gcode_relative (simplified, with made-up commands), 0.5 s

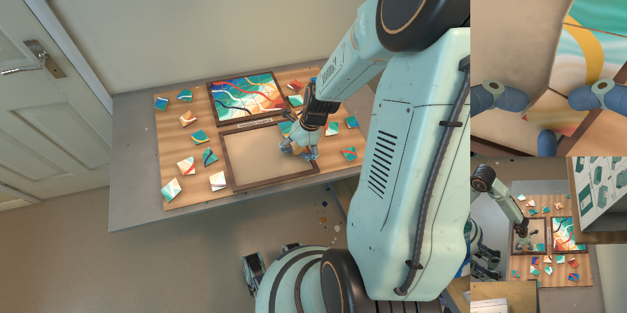R 366 -103 32, 0 0 -100, -5 -100 0, 40, tips 0 -28 132, 25 13 132, -25 13 132. Base. Camera 37 195 685, 47 -11 -87, -23 -97 0

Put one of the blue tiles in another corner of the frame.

G91 G1 X0.0 Y0.1 Z11.2 A0.0 B0.0 C0.0 S45.1
M100 (index) 0.9 0.0 -0.2
